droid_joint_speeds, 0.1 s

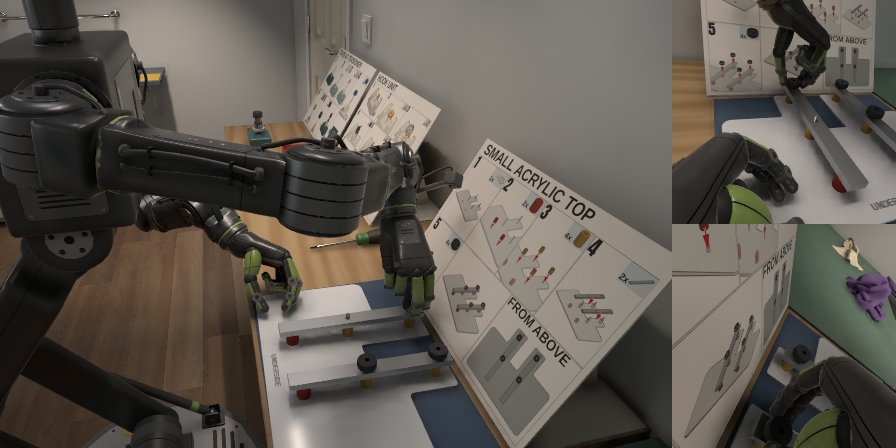R joints 84 28 -101 85 68 -108 151, 504 -221 58, 0 1 -100, -5 -100 -1, 20, tips 15 29 124, 24 63 125, 7 65 125, -10 43 56, -22 42 51. L joints 2 10 -60 123 -10 -62 78, 291 -137 28, -1 -71 -71, -100 2 -1, 20, tips 15 -29 124, 24 -64 125, 6 -64 125, -10 -40 67, -21 -39 60. Torso joints 406. Base. Camera 230 -824 544, 21 86 -47, 97 -24 0

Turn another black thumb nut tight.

[0.00, 0.00, 0.00, 0.00, 0.00, 0.00, 0.00, 0.81, 0.000, -0.101, 0.025, 0.006, 0.039, 0.014, 0.012, 0.055, 0.019, 0.000, 0.000, 0.000, 0.000, 0.000, 0.000, 0.00, 0.00, 0.00, 0.00, 0.00, 0.00, 0.00, 0.77, 0.000, 0.000, 0.000, 0.000, 0.000, 0.000, 0.000, 0.000, 0.000, 0.000, 0.000, 0.000, 0.000, 0.000, 0.000, 0.000, 0.000, 0.000, 0.00]
